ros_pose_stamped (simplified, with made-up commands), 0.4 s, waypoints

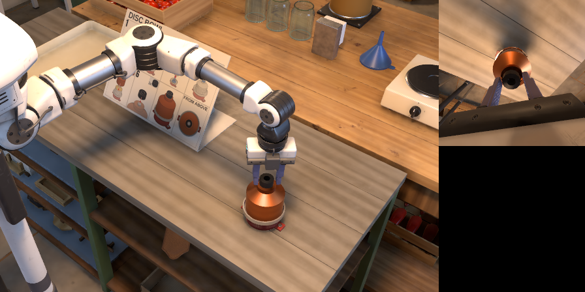R 624 -421 148, 0 1 -100, 65 -76 -1, 45. Base. Camera -152 -868 1087, 58 45 -68, 62 -79 1
pose: {position: {x: 0.6236, y: -0.4206, z: 0.1483}, orientation: {x: -0.938, y: -0.348, z: -0.003, w: 0.007}}
gripper: {position: 0.0445}
base: {forward: 0.0000, left: 0.0000, turn_left: 0.000}

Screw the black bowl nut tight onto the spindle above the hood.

pose: {position: {x: 0.6236, y: -0.4204, z: 0.1479}, orientation: {x: -0.705, y: -0.709, z: -0.008, w: 0.002}}
base: {forward: -0.0003, left: -0.0003, turn_left: 0.000}
